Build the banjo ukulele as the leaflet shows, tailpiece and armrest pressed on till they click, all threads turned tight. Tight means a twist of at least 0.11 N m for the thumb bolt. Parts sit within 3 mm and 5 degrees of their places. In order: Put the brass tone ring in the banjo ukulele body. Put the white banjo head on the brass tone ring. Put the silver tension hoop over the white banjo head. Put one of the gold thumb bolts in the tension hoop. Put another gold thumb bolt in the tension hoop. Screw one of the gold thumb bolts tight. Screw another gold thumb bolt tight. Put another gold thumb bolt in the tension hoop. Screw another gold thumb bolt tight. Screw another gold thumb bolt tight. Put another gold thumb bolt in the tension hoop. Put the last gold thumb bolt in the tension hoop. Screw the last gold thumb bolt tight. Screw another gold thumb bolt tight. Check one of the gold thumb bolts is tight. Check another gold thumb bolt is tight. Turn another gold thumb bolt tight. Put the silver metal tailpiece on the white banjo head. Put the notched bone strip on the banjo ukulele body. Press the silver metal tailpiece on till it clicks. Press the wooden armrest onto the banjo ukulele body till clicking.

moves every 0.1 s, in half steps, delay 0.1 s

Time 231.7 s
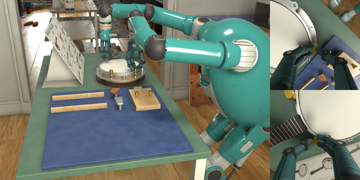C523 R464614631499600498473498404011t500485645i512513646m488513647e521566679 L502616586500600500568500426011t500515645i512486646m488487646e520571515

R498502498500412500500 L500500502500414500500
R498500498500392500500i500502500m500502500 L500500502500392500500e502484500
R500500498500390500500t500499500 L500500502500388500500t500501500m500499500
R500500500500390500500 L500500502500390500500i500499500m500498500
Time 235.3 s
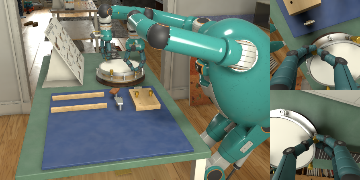C523 R464614630499600499472501596006t500487644i512512645m488508645e519571679 L501617586501600500404501526004t500513644i512496643m488487646e522560514

R498498500500608500500e502490500 L502498502500606500500
R500498502500608500500 L504498502500608500500
R500498502500606500500 L504498500500608500500
R500498502500604498500 L504498500500606500500
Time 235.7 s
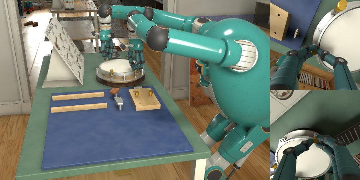C523 R464614630499600498549502587005t500488644i512512645m488509645e520569679 L501617587500600500451500587004t500513644i512496643m488487646e522562515

R500498502500604498500 L504498498500606500500
R500498502500606500500 L504498498500608498500
R502498502500606500500 L504498496500608500500
R502498502500604500500e500488502 L504498496500606500500
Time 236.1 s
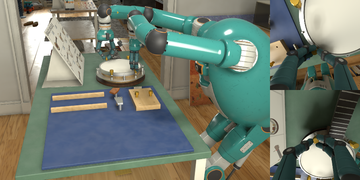C523 R463614630499600498596501527005t500487644i512512645m488509645e519569678 L501617587501600500527499596004t500513644i512496643m488488646e521565515

R502498502500598500500 L504498496500600500500
R500498502500562500500 L502498496500564500500
R500498500 Li500507496m500521490
R500498500500504500500 L500498496500506500500
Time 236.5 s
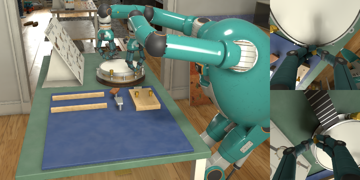C523 R463614630499600498593500463005t500488644i512511645m488510645e520568678 L501617587501600501580499560003t500512644i512496643m488488646e521568515

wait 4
R500498498
hold
hold
R500496498t500511495i500490496m500492497 L500496498t500489495i500504499m500511496
R500494498t500499500i500499500m500499500 L500494498t500501500i500501500m500501500
R500494498t500499500i500501500m500501500 Lt500501500i500499500m500499500
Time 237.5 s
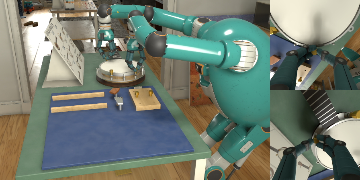C523 R463614630499600498592500462006t500488644i512512646m488510646e520568678 L501617587501600500581499559004t500513644i512495644m488487646e521568515

R500488496t500498500i500503500m500502500 L500488496t500502500i500497500m500497500
R504464492500494502500t500497499i500503499m500503499 L500466492500496500500t500503499i500496499m500497499
R512444482500484504500t500500499i500499499m500500499 L498446482498486502500t500505500i500491501m500496500
R530454454498460508500t500495500i500504500m500507500 L484456456498456504500i500490502m500496500
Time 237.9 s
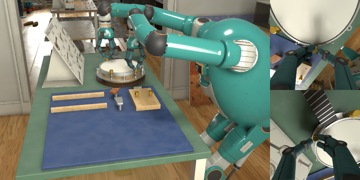C523 R463610629499600498593501463011t500485644i512515646m488512646e520566678 L501613586501600501580499560010t500515644i512492644m488485646e521566515

R546478424496434514500t500495501i500505501m500507501 L472478428500426506500t500504501i500490502m500496500e516476440
R552492410498422518500t500494502i500506501m500507501 L466492412502414510500i500493502
R554492408498420518500t500496501m500505501 L466496410502412510500
R556492410500420520500 L468498410504410510500
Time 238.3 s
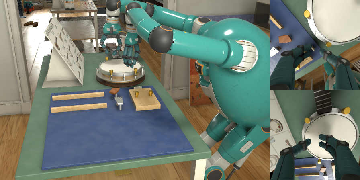C523 R472604615490599494599510505021t500480645i512519646m488519646e520564677 L496607572496600500544502590022t500520645i512482646m488480646e524560504

R556494410504420520500 L468496410506410510500t500501500
R554496408508422518500t500499500i500501500e484488458 L466496410506412510500i500499500
R554498406510420516500i500501500e480492446 L466498410508410510500
R554500408514418512500i500501500e478494434 L466498412510410510500
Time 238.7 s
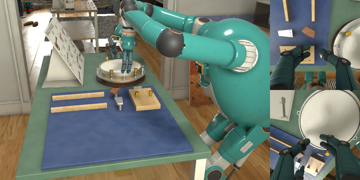C523 R484602595480597489576523561026t500478645i512521646m488521647e517563670 L488606552489599498478499598024t500521645i512480646m488480646e530560489

R554502410518418508500t500499500 L466498412510412510500t500501500i500499500m500499500
R552502408520418504500 L466496412512412512500
R552506408520416500500 L468498410514412512500
R552506408520414496500 L466496410516412512500
